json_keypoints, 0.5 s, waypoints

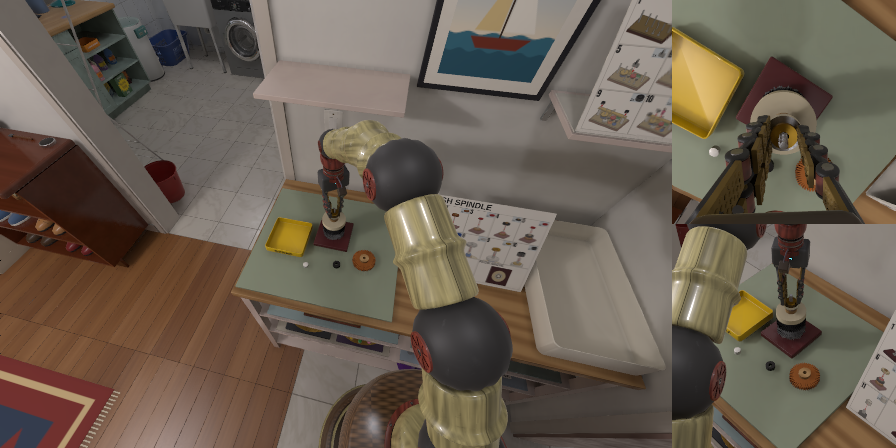R 698 229 1006, 0 0 -100, 40 -92 0, 28. Camera 55 199 1768, 60 2 -80, 4 -100 0
{"arm": {"points": [698.9, 229.8, 1125.7, 688.9, 251.2, 1005.6, 708.0, 207.3, 1005.8]}}

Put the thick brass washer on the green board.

{"arm": {"points": [666.5, 218.4, 1171.7, 658.5, 235.4, 1051.6, 674.1, 199.5, 1051.8]}}
